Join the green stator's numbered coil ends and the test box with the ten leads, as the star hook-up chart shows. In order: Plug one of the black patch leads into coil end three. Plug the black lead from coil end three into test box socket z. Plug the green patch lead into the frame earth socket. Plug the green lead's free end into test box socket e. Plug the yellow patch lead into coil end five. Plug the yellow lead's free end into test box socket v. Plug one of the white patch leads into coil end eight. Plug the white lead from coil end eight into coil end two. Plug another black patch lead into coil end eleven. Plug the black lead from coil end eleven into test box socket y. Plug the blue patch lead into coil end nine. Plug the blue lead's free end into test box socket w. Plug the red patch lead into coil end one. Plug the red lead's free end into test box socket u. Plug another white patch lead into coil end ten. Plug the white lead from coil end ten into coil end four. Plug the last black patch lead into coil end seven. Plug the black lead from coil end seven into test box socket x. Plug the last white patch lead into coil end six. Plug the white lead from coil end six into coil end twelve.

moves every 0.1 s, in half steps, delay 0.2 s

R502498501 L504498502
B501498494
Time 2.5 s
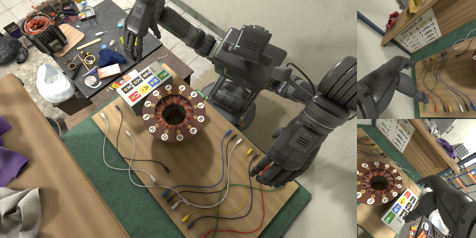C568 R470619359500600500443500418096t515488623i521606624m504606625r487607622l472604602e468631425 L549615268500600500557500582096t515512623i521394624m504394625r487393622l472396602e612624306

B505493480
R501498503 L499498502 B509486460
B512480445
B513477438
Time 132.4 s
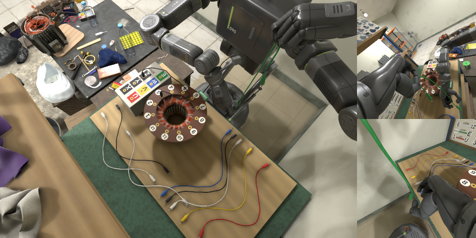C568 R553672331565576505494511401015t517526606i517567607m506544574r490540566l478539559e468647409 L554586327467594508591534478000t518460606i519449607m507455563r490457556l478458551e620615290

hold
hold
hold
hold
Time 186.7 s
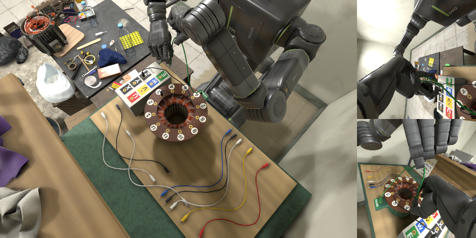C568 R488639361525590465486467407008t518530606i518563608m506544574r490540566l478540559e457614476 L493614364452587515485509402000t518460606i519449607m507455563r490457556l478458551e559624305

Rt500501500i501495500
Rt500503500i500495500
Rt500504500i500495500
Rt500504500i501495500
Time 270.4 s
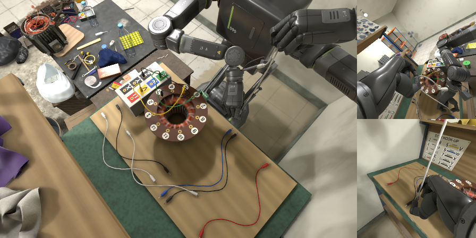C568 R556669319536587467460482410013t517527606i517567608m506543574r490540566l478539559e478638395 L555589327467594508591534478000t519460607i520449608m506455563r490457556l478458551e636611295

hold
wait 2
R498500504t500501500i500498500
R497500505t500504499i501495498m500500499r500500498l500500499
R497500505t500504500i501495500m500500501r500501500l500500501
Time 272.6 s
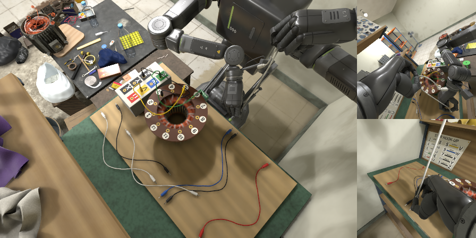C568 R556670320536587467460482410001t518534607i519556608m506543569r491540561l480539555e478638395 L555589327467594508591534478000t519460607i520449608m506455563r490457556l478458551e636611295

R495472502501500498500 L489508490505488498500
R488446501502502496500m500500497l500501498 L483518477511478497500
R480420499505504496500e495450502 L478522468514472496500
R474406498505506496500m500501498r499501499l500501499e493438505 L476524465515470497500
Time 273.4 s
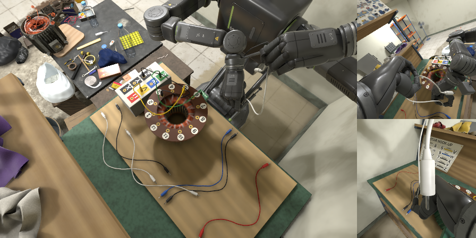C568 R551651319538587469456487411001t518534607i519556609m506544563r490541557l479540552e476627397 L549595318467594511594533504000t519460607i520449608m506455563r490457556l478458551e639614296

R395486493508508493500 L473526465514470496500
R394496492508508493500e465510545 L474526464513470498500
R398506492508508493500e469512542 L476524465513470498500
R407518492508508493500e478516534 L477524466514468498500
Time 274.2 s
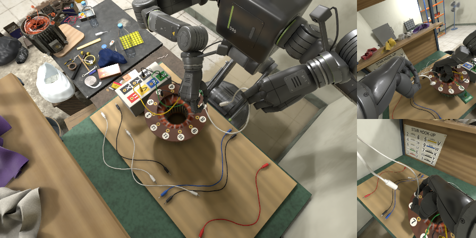C568 R514648315544586475446504416002t518534607i519556609m506545562r490542556l478541551e464630412 L538606302464592517582522552000t518460607i520449608m506455563r490457556l478458551e637616295

R501530503 L488508485505484498500
R503512504
R503498504
hold
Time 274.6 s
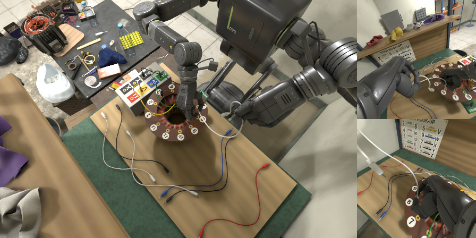C568 R513660315545586476445506417002t518534607i519556609m506545562r490542556l478541551e463635413 L535610296464591518574517565000t518460607i520449608m506455563r490457556l478458551e634616294

hold
hold
hold
hold
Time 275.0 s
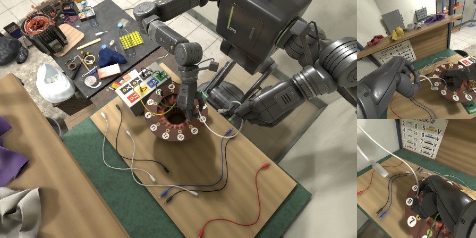C568 R513660315545586476445505417002t518534607i519556609m506545562r490542556l478541551e463635413 L535610297463591517574517565000t518460607i520449608m506455563r490457556l478458551e634616294

hold
hold
hold
hold
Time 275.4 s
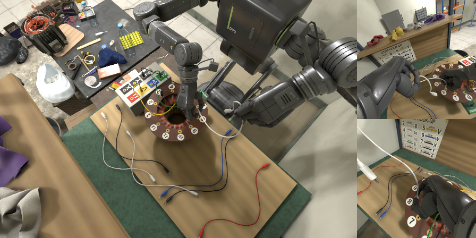C568 R513660315545586476445505417002t518534607i519556609m506545562r490542556l478541551e463635413 L535610297463591517574517565000t518460607i520449608m506455563r490457556l478458551e634616294

hold
hold
hold
hold
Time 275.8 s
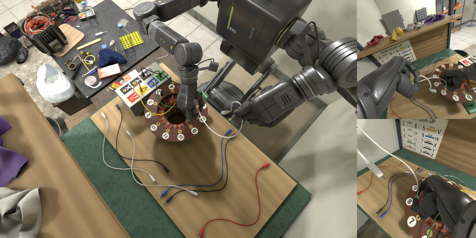C568 R513660315545586476445505417002t518534607i519556609m506545562r490542556l478541551e463635413 L535610297463591517574517565000t518460607i520449608m506455563r490457556l478458551e634616294

hold
hold
hold
hold
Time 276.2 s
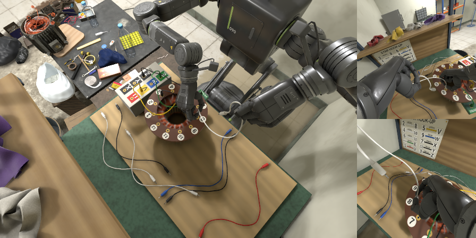C568 R513660315545586476445505417002t518534607i519556609m506545562r490542556l478541551e463635413 L535610297463591517574517565000t518460607i520449608m506455563r490457556l478458551e634616294

hold
hold
hold
hold
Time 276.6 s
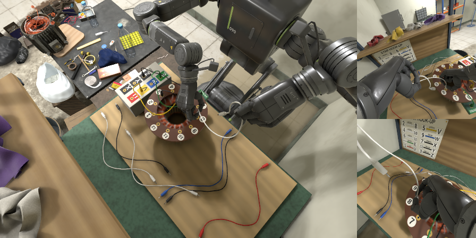C568 R513660315545586476445505417002t518534607i519556609m506545562r490542556l478541551e463635413 L535610297463591517574517565000t518460607i520449608m506455563r490457556l478458551e634616294

R499506502497500501500
R499514502496500503500
R498518504
R500516504
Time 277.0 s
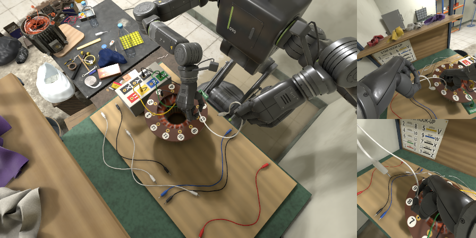C568 R513660315545586475445505417002t518534607i519556609m506545562r490542556l478541551e463636413 L535610297463591517574517565000t518460607i520449608m506455563r490457556l478458551e634616294

hold
R501502503t501512494i502490494r499501500l500501500
Rt500508497i501493497r499501499
Rt500505498i501496499
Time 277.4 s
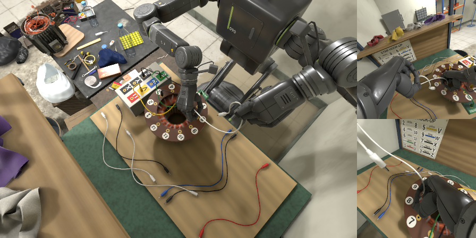C568 R513663315544586474445504417000t519539604i520550605m506545562r490542556l478541551e463638414 L535610297463591517574517565000t518460607i520449608m506455563r490457556l478458551e634616294

Rt500506498i501495498
R499500502t500508496i500493496
R499504502t501513493i501489493m500500501r500500501
R500510504t502517489i501485489
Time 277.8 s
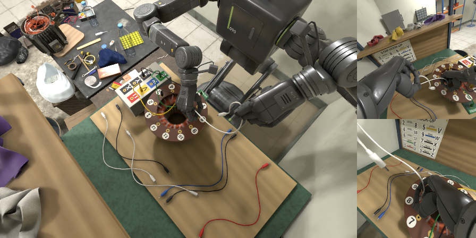C568 R513663315544586474445504417000t518539605i521550606m506545562r489543555l478542551e463638414 L535610297463591517574517565000t518460607i520449608m506455563r490457556l478458551e634616294

R502514505t503520487i503482486
R502512505t504523484i505480483
R501508503t505525481i506478481
Rt505526480i506478480
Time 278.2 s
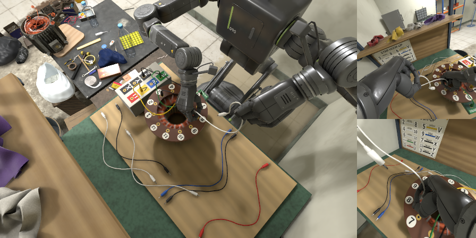C568 R513665315544586474445504417000t517540605i520549607m506545562r490543556l478542551e463639414 L535610297463591517574517565000t518460607i520449608m506455563r490457556l478458551e634616294

R501498503r500500499
Ri506477479
hold
Rt505526479i506477478
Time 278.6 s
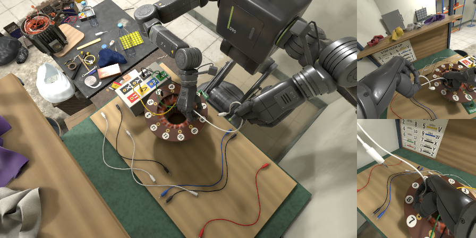C568 R513665315544586474445504417000t517540606i520549607m506545562r490543556l478542551e463639414 L535610297463591517574517565000t518460607i520449608m506455563r490457556l478458551e634616294

hold
hold
hold
hold
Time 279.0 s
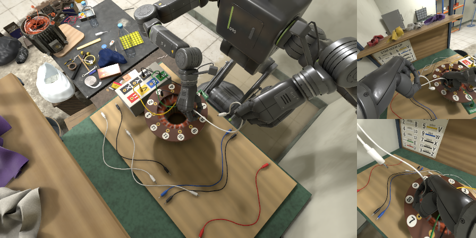C568 R513665315544586474445504417000t517540606i520549607m506545562r490543556l478542551e463639414 L535610297463591517574517565000t518460607i520449608m506455563r490457556l478458551e634616294

Rt504522484i505481483m500500502r500500502l500499501
Rt502511493i502493493m500498506r500498506l501498505
Rt500500499i499505499m500499507r501497507
Rt500497500i499507500m500499510r500498507l501498507
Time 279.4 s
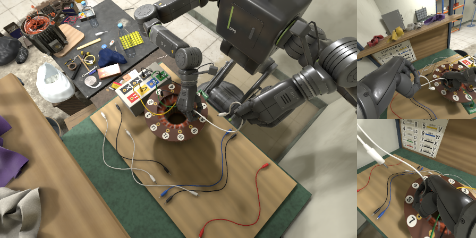C568 R513665315544586474445504417000t517540606i520549607m506545562r490543556l478542551e463639414 L535610297463591517574517565000t518460607i520449608m506455563r490457556l478458551e634616294

Ri499506501m500500509
Ri499504501m500500508r500501503
Ri500502500m500501506r500500502
R498500504t501498500i500502499m500501505r500500501
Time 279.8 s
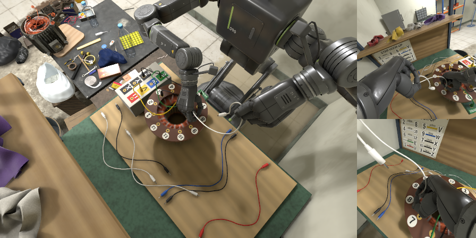C568 R513665315544586474445504417000t517538606i519556608m506543571r490540564l479539558e463639414 L535610297463591517574517565000t518460607i520449608m506455563r490457556l478458551e634616294

Rt500493502i499507499
Rt500489501i498512499m500500503
Rm500500501
Ri500504500m500500498
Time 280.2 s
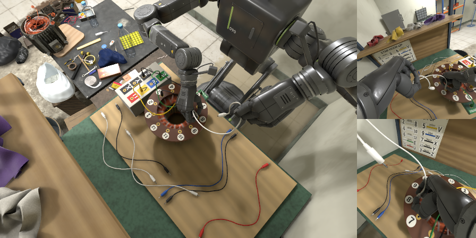C568 R513666315544586475445504417005t518533607i518562608m506544577r490540566l479539559e463639414 L535610297464591517574517565000t518460607i520449608m506455563r490457556l478458551e634616294

Rt500498499i500499500m500499498
Rm500499497
hold
Ri500499500
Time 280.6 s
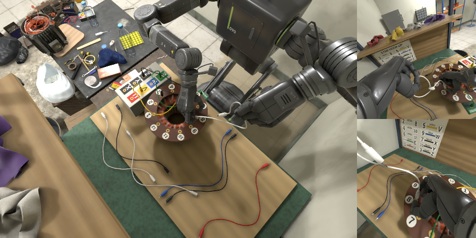C568 R513666315544586475445504417015t517526607i517569608m506544576r490540566l479539559e463639414 L535610297463591517574517565000t518460607i520449608m506455563r490457556l478458551e634616294

R493492510502498505500
R483486516503494511500
R476482519505492516500
R475482521505490516500
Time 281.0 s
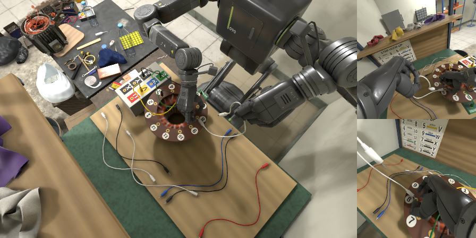C568 R513665316543587475445503417015t517526606i517568608m506543574r490540566l479539559e463639414 L535610297463591517574517565000t518460607i520449608m506455563r490457556l478458551e634616294

R476482519507490517500
R478484520505492516500
R485488515503494511500
hold
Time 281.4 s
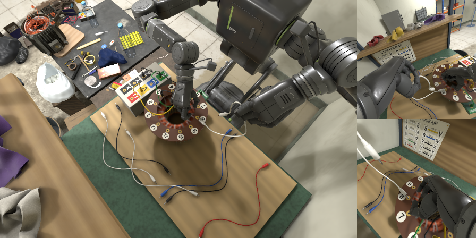C568 R507662320533593482451500413014t517526606i517568608m506543574r490540566l479539559e461633417 L535610297463591517574517565000t518460607i520449608m506455563r490457556l478458551e634616294

hold
hold
hold
hold
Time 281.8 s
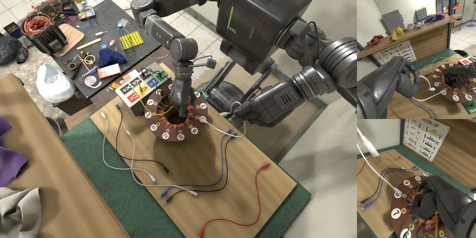C568 R505661321530594483452500412014t517526606i517568608m506543574r490540566l479539559e461632418 L535610297463591517574517565000t518460607i520449608m506455563r490457556l478458551e634616294

hold
hold
hold
hold
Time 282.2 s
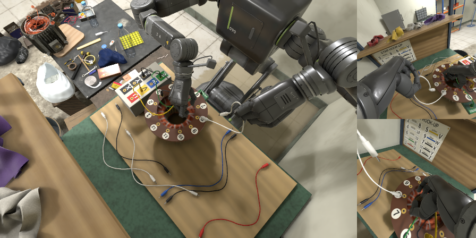C568 R505661321530594483452500412014t517526606i517568608m506543574r490540566l479539559e461632417 L535610297463591517574517565000t518460607i520449608m506455563r490457556l478458551e634616294

hold
hold
R496486507
R494476511
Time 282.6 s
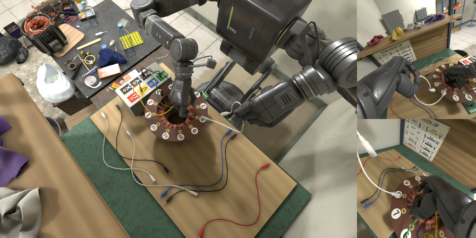C568 R505661321530594483452500412014t517526606i517568608m506543574r490540566l479539559e461632417 L535610297463591517574517565000t518460607i520449608m506455563r490457556l478458551e634616294

R493468514
R493470517 L499494506500502500500
R494468524 L492480520495510502500
R495468531 L482462534490520502500
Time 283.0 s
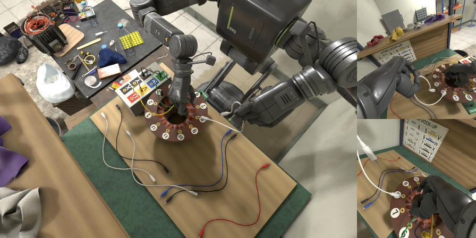C568 R504658322530594483452500412014t517526606i517568608m506543574r490540566l479539559e460630419 L535610297463591517574517565000t518460607i520449608m506455563r490457556l478458551e634616294

R495468540 L476452546486526502500
R497470544e490478528 L474448550485528503500
R501472550502500501500 L475448548486528504500
R505474555 L477448544486528504500
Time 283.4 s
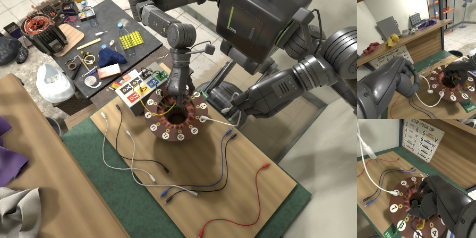C568 R503652328530594483452500412014t517526606i517568608m506543574r490540566l479539559e459628423 L532604302465592516581521555000t518460607i520449608m506455563r490457556l478458551e630613293

R511478557 L480450539487528502500
R516482556 L480448537487528502500
R521486554500500500500 L485448533487526502500
R529490552 L487446529486526504500
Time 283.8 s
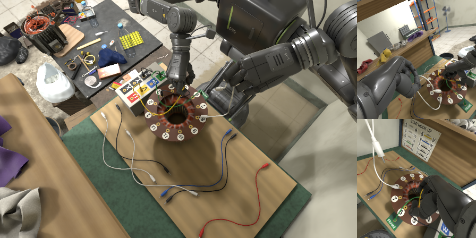C568 R504647338530594483452500412014t517526606i517568608m506543574r490540566l479539559e456624430 L527594310466593514589528535000t518460607i520449608m506455563r490457556l478458551e621608292

R536494548 L491448527486526504500e471470507
R542498545 L491448527487526502500
R545502539 L497448528487526502500
R548506534 L507454526487528502500
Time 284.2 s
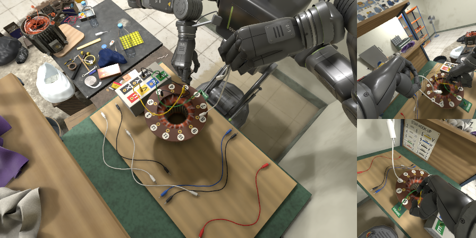C568 R510645349530594483452500412014t517526606i517568608m506543574r490540566l479539559e455622434 L524583316466593512594532513000t518460607i520449608m506455563r490457556l478458551e612601294

R550510526 L529470522489522503500
R552516516 L551488520492518503500
R552522505e513492462 L565498518492514503500
R551528497 L567502515493512501500
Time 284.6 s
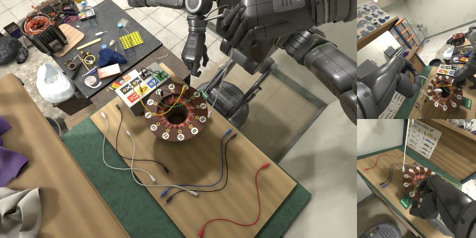C568 R519646355530594483452500412014t517526606i517568608m506543574r490540566l479539559e456621432 L525575320467594510594533495000t518460607i520449608m506455563r490457556l478458551e610599294

R547532488 L567504515495512502500
R542534484 L561506516496510500500
R539534477 L557514516496510500500
R534534475 L552520516496508500500
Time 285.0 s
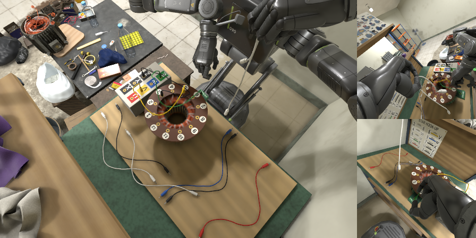C568 R529652354530594484452500412014t517526606i517568608m506543574r490540566l479539559e459621424 L539576323466594509593535485000t518460607i520449608m506455563r490457556l478458551e617602294

R531536471 L544532514498506499500e548524503
R531536471 L535538511
R532536469 L527544509500502500500
R527534469 L520542508
